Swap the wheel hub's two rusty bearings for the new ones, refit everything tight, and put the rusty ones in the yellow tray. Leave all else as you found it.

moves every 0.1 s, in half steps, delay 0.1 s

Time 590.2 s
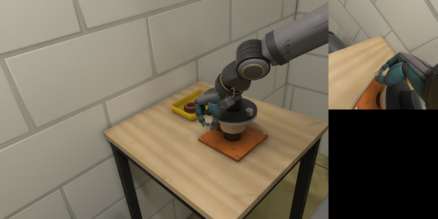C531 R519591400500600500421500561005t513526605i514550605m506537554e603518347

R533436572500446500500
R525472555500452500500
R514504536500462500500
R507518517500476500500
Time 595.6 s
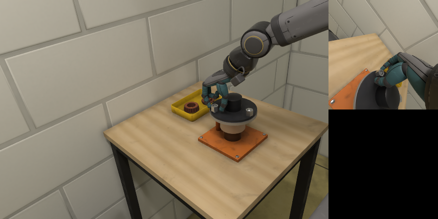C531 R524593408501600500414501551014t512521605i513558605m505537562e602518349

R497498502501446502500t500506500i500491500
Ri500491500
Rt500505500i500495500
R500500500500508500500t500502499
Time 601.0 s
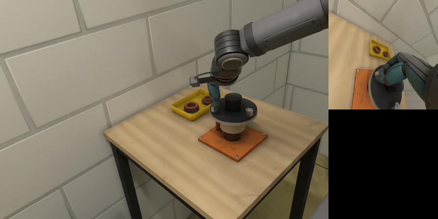C531 R523594408499600499516501599004t513528604i513552605m506538553e589520350

R499500498502644499500
R499500498502612499500
R499498498501566497500t502515495i503485495
Rt501507498i501493498
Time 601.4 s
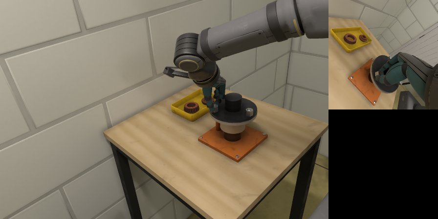C531 R523594408500600501574500567004t513528604i513552605m506538553e573528352

Rt500499500i500499500
R500500500500468500500t500498500i499500499
R503500501498422501500t500498500i500501499
R503498501498382501500t500498500i500501500
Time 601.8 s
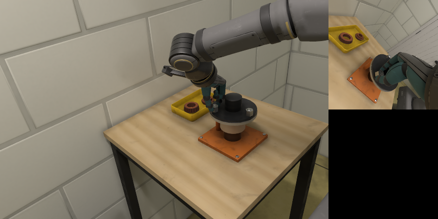C531 R523594408500600500565500576007t513526604i513554605m506538553e575526351

R504498502500362500500t500496500i500503500
R501498502500356500500
R501500502500356500500
R500500500498366501500m500499503
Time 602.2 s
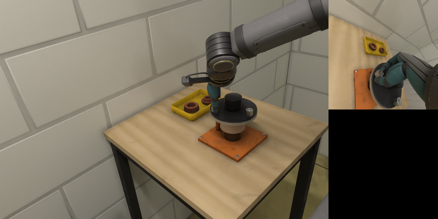C531 R523594408501600499480501598013t512522604i513557605m506538553e593519349

R500500500499380503500t500499500m500500505
R499498503499394503500
R499496506501406502500m500501504
R500496507501412502500m500500502
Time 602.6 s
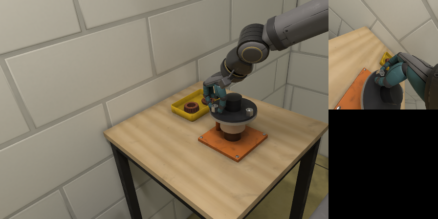C531 R523594408501600499432501573013t512522604i513557605m506538558e602518348

R499498506501414502500m500500502
R498498504501424502500t500504500i500495500m499499504
R497498502501450502500
Rt500504500
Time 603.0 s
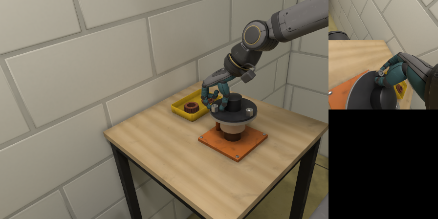C531 R523593408500600500408501539009t513524604i513554605m505537562e600518350

Rt500504500i500495500
R500500500500510500500i500495500
R502500499500536500500t501504499i501494498m500500499
R502500499500562500500t501511497i502489496m500500497
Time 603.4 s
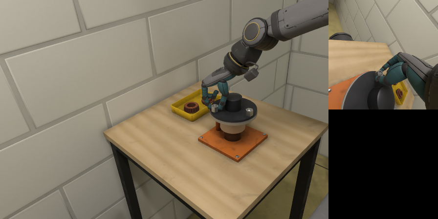C531 R523593408501600500411501546006t512526604i513552606m505537562e600518350

R502500499500576500500t502516494i503483493
R500500500500584500500
R500500500500590500500t502515495i503481493m500500497
R500498500503600501500
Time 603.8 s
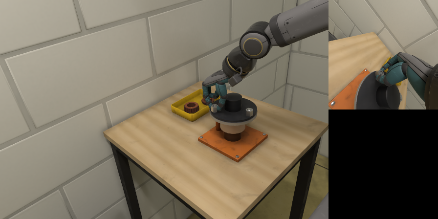C531 R523594408501600498442502581004t512528604i513552605m505537559e601518348

R500498500503616501500
R500498500503630501500i503482493m500500497
R500498500503640501500
R500498500502644499500
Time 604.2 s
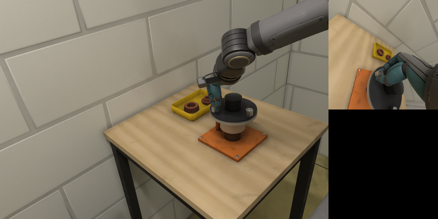C531 R523594408499600499501501600004t512527604i513552605m505537556e592519349

R499500498502646499500m500500498e379546513
R499500498501640497500
R499498496501600497500m500500498
Rt502512496i502487495
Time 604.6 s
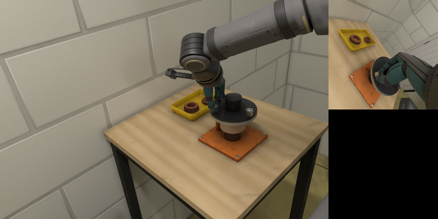C531 R523594408500600500574500568004t512527604i513551605m505537554e574527352

R501498497t501504499i501495499m500500501
R500498500500496500500t500499500i500501500m500500501
R500500500500454500500t499498500
R501500502500410500500t499498500i500501500
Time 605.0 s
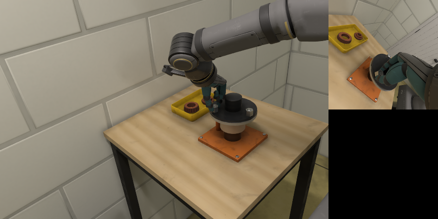C531 R523594408500600500572500569007t513526604i513554606m505537555e573527352

R503498501500374500500t500497500i500501500
R501498502500360500500t500496500i500503500
R501498502500356500500i500503499
R501500502500358500500
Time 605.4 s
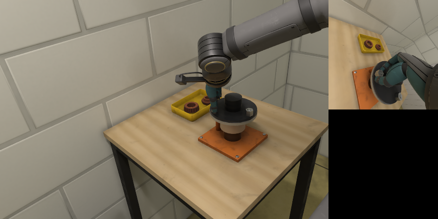C531 R523594408501600500495500600012t512522604i513556605m505537555e590520349

R501500502498368501500i500501500m500499502
R501500502499382503500m500500505
R499498503499398503500m500500505
R499496506501408502500m500500502
